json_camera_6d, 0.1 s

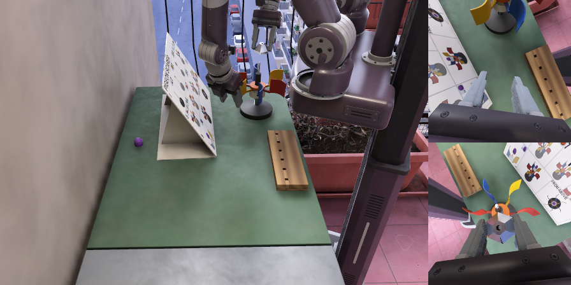R 169 -339 1329, -16 98 11, -95 -19 26, 47. L 53 -134 1172, 25 48 84, 83 34 -44, 46. Base. Camera 781, -1 -79 -61
{"right": {"position": [0.169, -0.339, 1.329], "rotation": [-0.279, 0.058, -0.958, -0.946, -0.187, 0.264], "gripper": 0.047}, "left": {"position": [0.053, -0.134, 1.172], "rotation": [0.494, -0.812, 0.313, 0.833, 0.338, -0.437], "gripper": 0.046}, "base": [0.000, 0.000, 0.000]}

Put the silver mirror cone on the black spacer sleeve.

{"right": {"position": [0.170, -0.339, 1.328], "rotation": [-0.272, 0.067, -0.960, -0.950, -0.178, 0.256], "gripper": 0.041}, "left": {"position": [0.023, -0.085, 1.136], "rotation": [0.419, -0.846, 0.330, 0.879, 0.288, -0.379], "gripper": 0.046}, "base": [0.000, 0.000, 0.000]}
